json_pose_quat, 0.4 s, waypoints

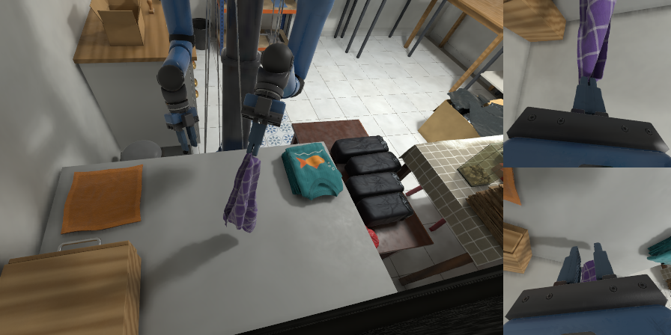R 361 -138 228, 40 24 -89, -74 66 -15, 26. L 541 69 450, 81 -16 -56, 20 98 0, 2. Base. Camera 921 42 900, -59 5 -81, -6 99 10
{"right": {"position": [0.361, -0.138, 0.228], "rotation": [0.238, -0.414, 0.878, 0.025], "gripper": 0.026}, "left": {"position": [0.541, 0.069, 0.450], "rotation": [0.467, 0.087, 0.879, -0.045], "gripper": 0.002}, "base": [0.000, 0.000, 0.000]}

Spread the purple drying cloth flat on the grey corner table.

{"right": {"position": [0.393, -0.112, 0.253], "rotation": [0.306, -0.370, 0.868, 0.126], "gripper": 0.033}, "left": {"rotation": [0.468, 0.088, 0.878, -0.046], "gripper": 0.003}, "base": [0.000, 0.000, -0.001]}
